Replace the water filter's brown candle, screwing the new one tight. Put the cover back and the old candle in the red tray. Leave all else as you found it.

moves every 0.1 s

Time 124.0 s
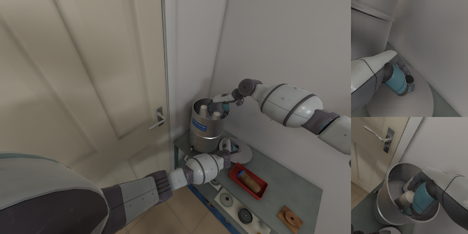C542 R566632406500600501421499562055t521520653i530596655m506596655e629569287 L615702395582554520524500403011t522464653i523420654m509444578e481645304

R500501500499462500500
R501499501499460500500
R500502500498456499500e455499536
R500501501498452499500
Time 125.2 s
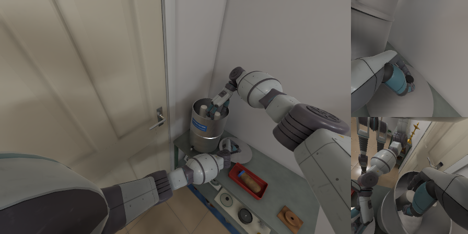C542 R566634407500600501409501458055t521520653i530596655m506596655e591566313 L615702395582554520524500403011t522464653i523420654m509444578e481645304

hold
Rm500499500
Rt500504500i500496500m500496500
R500501500500501500500t500505500i500495500m500495500
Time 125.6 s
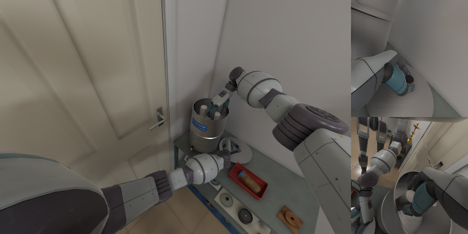C542 R567634407501600501409501459051t521522653i530593655m506594655e591566313 L615702395582554520524500403011t522464653i523420654m509444578e481645304

R500502500i500495500m500495500
R500502500500501500500t500504500i500495500m500495500
R500501500500501500500t500499500i500499500m500495500
R500501500500502500500m500495500
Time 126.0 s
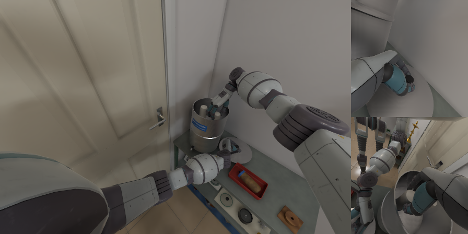C542 R566634407501600501408501460045t521523653i530590655m506588655e592567313 L615702395582554520524500403011t522464653i523420654m509444578e481645304

R500501500500508500500t500501500i499498500m500499500e516501492
R501501500500519500500t501514498i499491498m500497498
R501501499501533501500t502526494i499484496m500494497
R501501498501544501500t503531492i500480495m501491497e564512459
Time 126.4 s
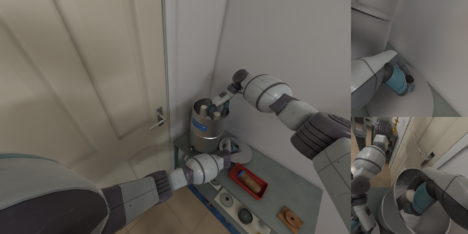C542 R567635406502600500400502491041t520526653i530588654m505587654e603569307 L615702395582554520524500403011t522464653i523420654m509444578e481645303

R500500498502549502500e563505457
R499500498501547502500t504530492i500480495m501490497e553495461
R499500498502544502500i499480495
R499500498501540501500t506529493
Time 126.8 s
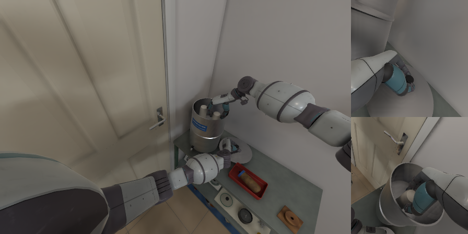C542 R566635407501600500415501552041t519527653i531588654m506587654e624568292 L615703395582554520523500403011t522464653i523420654m509444578e481645304

R499500498501535501500e526485480
R498500499501532501500
R498500498502532501500
R498500498502531501500e510473495
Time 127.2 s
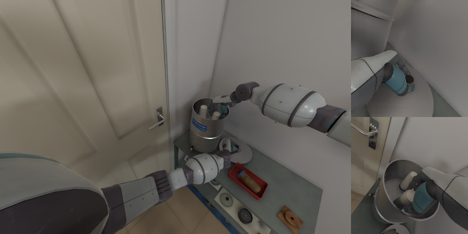C542 R566635407501600500447500585041t519527653i531589654m506588654e632561287 L615702395582554520524500403011t522464653i523420654m509444578e481645304

R498500498501530501500
R498500499500530500500
R498500499500531500500
R498500499501534500500e495498506
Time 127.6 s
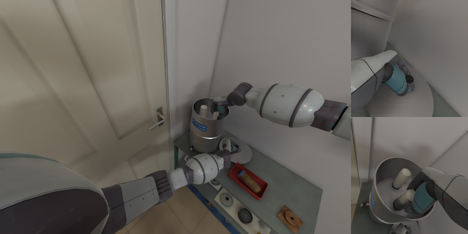C542 R566635407500600499486501599041t520527653i531589655m506588654e632554287 L615703395582554520524500403011t522464653i523420654m509444578e481645304

R498500499502537500500t507529493
R498500500501541500500e485504514
R498500500501548500500
R498500501501555499500e465507529
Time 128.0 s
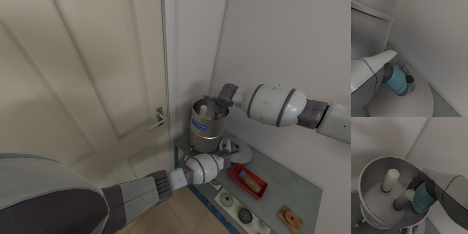C542 R566635407499600500536501593040t522527653i531589655m506588654e627556292 L615702395582554520524500403011t522464653i523420654m509444578e481645304

R498499501501558499500
R499499501500557499500e452509534
R499499501500549498500
R499499501500538498500
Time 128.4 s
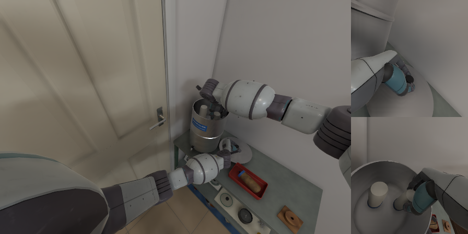C542 R566635407499600500590501543040t522527653i531589655m506587654e611560304 L615702395582554520524500403011t522464653i523420654m509444578e481645304

R499499501500521498500
R500499501500508498500
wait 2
R499498501t503521495i499485496m500493498
R499498500500499499500t501506499i500495499m500498499
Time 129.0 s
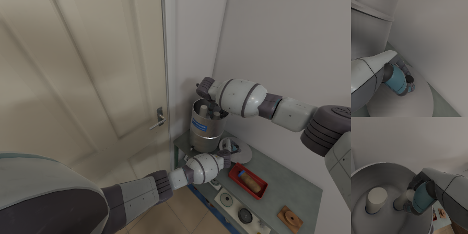C542 R566635407500600500597500525041t522527653i531589655m506587654e605562307 L615702396582554520524500403011t522464653i523420654m509444578e481645304

R499498500501498499500t500499500i500501500m500501500
R500497500501495499500
R499496500500483500500t500499500e516490493
R499495500499469500500i500501500m500501500e528486485
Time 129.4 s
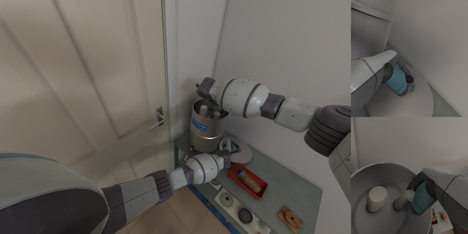C542 R566634407500600501594499535045t522525653i531591655m505589655e608561305 L616702395582554520524500403011t522464653i523420654m509444578e482645304

R499496499499456500500t500497500i500503500m500503500e539486476
R499497498500448500500t500494500i500506500m501507500e544488470
R500499498500444500500t500495500m501507499
R500500498500444501500i499501500m500503500e539493468
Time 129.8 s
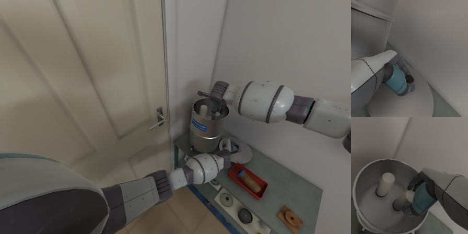C542 R566633407502600500551499586055t522520653i531597655m506596655e623556296 L615702395582554520524500403011t522464653i523420654m509444578e481645304

R501499499500450501500e530490474
R501498500500457502500t500501500e520485482
R500500499499462502500
R501500500500466502500
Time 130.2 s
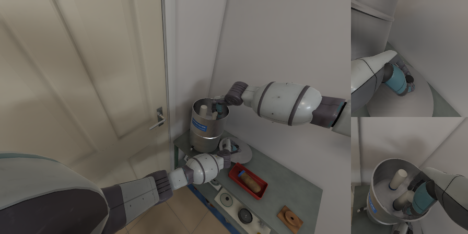C542 R566632406502600500490500600055t522520653i530596655m506596655e632551288 L615702395582554520524500403011t522464653i523420654m509444578e481645304

R501501500500468501500
R501500500500470501500
R501499501500470501500
R501500501499470501500
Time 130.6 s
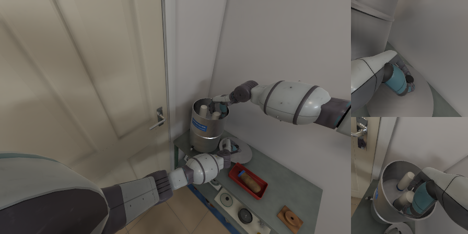C542 R566632406501600501449500586055t522521653i530596655m506596655e633553287 L615702395582554520524500403011t522464653i523420654m509444578e481645304

R500501500499470501500e491531504
R499500500499470501500e486540506
R500501500499467500500
R501502500499463500500
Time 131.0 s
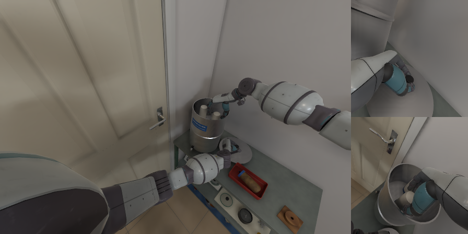C542 R566632406500600501421499562055t522521653i530596655m506596655e628567289 L615703395582554520524500403011t522464653i523420654m509444578e481645304

R501501501499459499500
R500501501499455499500
R499501502499452499500
R500503501498454499500
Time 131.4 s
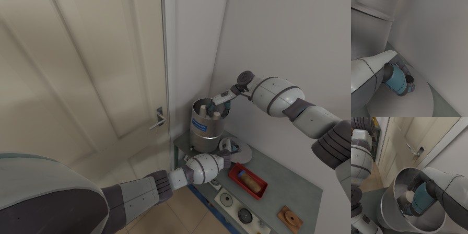C542 R567633407500600502400500499055t522521653i530596655m506596655e611570302 L615702395582554520524500403011t522464653i523420654m509444578e481645304

R499504501498459498500
R500503500499471498500
R500500500499486498500
hold
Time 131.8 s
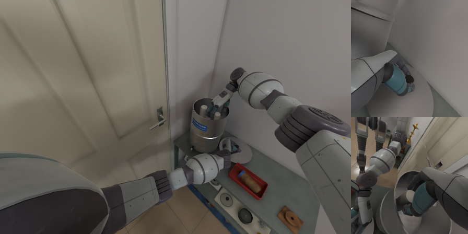C542 R567634407499600501409500459055t522521653i530596655m506596655e593567312 L616702395582554520524500403011t522464653i523420654m509444578e482645303

hold
hold
hold
Ri500499500m500499500
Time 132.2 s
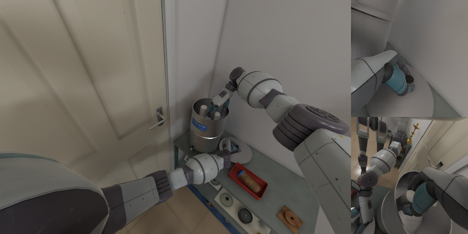C542 R567634407500600501409500459055t522521653i530596655m506596655e591566313 L615702395582554520524500403011t522464653i523420654m509444578e481645304

R500501500t500503500i500495500m500496500
R500501500t500505500i500494500m500495500
R500502500500501500500i500494500m500494500
Rt499504500i500494500m500494500 Lt503472490
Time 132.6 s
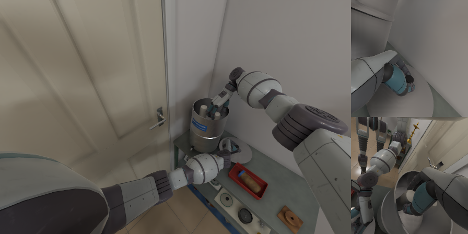C542 R567635407500600501409500459046t522524653i530591655m506591655e591566313 L615702395582554520524500403011t522464653i523420654m509444578e481645304

R500501500500502500500t499499500i500499500m500494500
R500501500500504500500t499500500i500498500m500499500
R501502500500513500500t501511498i500491498m500497499e524502489
R501502500500524500500t502524495i500484496m500494497
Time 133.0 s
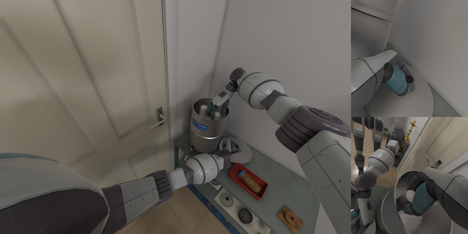C542 R567635407501600500406501466044t521524653i530589655m506588655e596567311 L616702395582554520524500403011t522464653i523420654m509444578e482645304

R500501499501537500500t503532492i500479494m500491496
R500501499501547501500e565512458
R500500499502549502500t504531492i499479494m501491497e561502458
R500500499502546502500
